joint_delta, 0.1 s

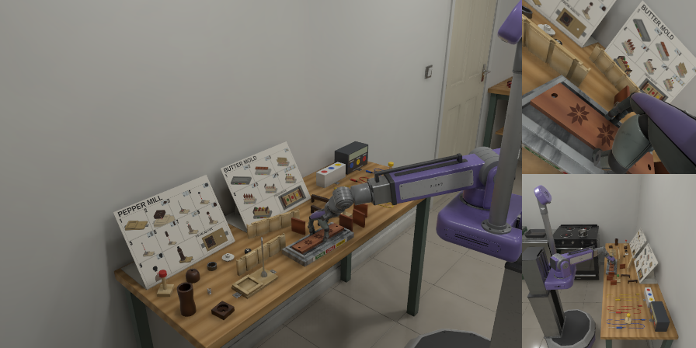R joints -43 80 44 -32 -59 62, 539 354 908, -1 0 -100, 99 -13 -1, 49, tips 15 14 122, 24 78 123, 6 78 123, -8 29 64, -17 31 56. Torso joints 699. Base. Camera -364 1608 1865, 63 -66 -40, -74 -67 -5

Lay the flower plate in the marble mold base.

R500496501499504502485t499514497i499491499m500494499r500500499l501500501 B500500500
